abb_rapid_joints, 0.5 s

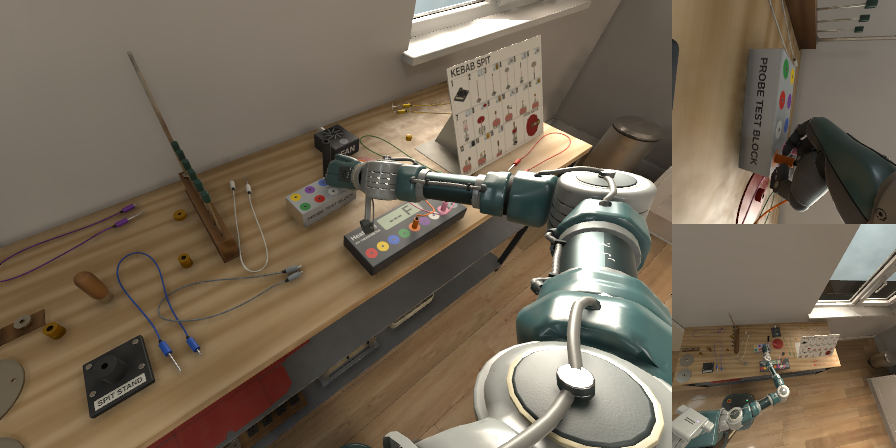R joints 57 68 -78 95 20 -29 5, 636 -381 62, 54 -55 -64, 71 70 -1, 5, tips 17 33 106, 18 60 109, 6 46 63, -10 43 55, -22 42 50. Torso joints 636. Base. Camera 120 -44 595, 56 -33 -76, -51 -86 0
MoveAbsJ [57.0,68.2,-77.7,94.7,19.9,-29.0,4.5], vmax, fine, tool0;
g_MoveTo 4.8;
Set_thumb [16.5,33.1,105.9];
Set_index [18.3,60.3,109.1];
Set_middle [6.3,45.6,62.9];
Set_ring [-9.8,43.1,55.3];
Set_little [-21.7,41.9,50.3];
Set_torso [636.5];
Set_base [0.0,0.0,0.0];

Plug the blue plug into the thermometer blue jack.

MoveAbsJ [59.8,70.0,-77.9,98.3,24.1,-31.7,1.8], vmax, fine, tool0;
g_MoveTo 15.7;
Set_thumb [16.5,25.2,106.4];
Set_index [17.4,68.8,108.1];
Set_middle [6.3,43.4,73.4];
Set_ring [-9.7,40.6,62.5];
Set_little [-21.4,39.1,58.3];
Set_base [0.0,0.1,0.0];
